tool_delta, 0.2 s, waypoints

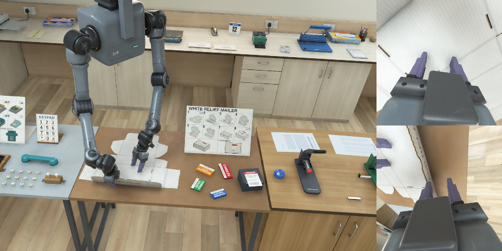R -351 1366 1308, 2 95 30, -9 30 -95, 39. L -250 1423 1489, -26 94 -21, -64 0 77, 60. Base. Camera 1442, 2 59 80, 100 -4 0

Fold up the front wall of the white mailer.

R500463515488500500501 L498500506501500499501 B500500500
